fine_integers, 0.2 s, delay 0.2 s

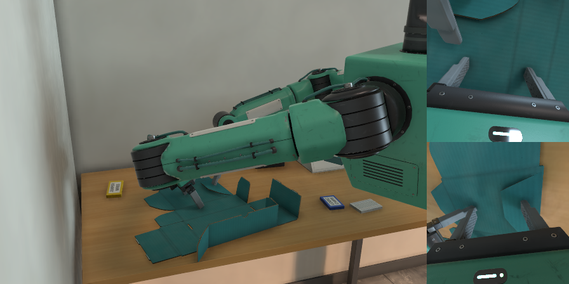R 674 9 37, 14 36 -92, -30 -87 -39, 79. L 638 105 18, -16 -43 -89, -94 34 0, 99. Base. Camera -217 959 649, 63 -70 -34, -75 -66 0
67356,909,3664,-27115,4626,-1068,7939,63804,10479,1770,15667,-22318,3796,9888,0,0,0

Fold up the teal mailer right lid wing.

67815,1255,9568,-29532,4477,-473,7954,63622,10545,171,15696,-22354,3715,9977,4,6,-2
